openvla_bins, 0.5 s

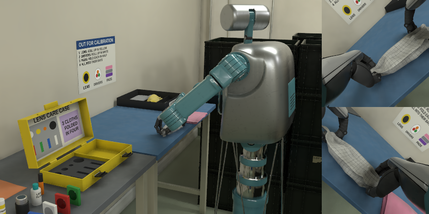R 98 89 2085, -7 98 21, -95 -13 29, 41, tips 15 17 125, 21 73 125, 4 72 125. L 21 133 1926, -1 94 34, 88 18 -45, 7, tips 17 -39 120, 20 -58 122, 4 -64 123. Base. Camera 1462, 1 -97 -26

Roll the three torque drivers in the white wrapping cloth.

128 128 128 128 128 128 40 129 135 128 128 122 128 128 123 127 128 128 128 128 128 128 39 127 136 131 128 125 131 128 130 130 128 128 128
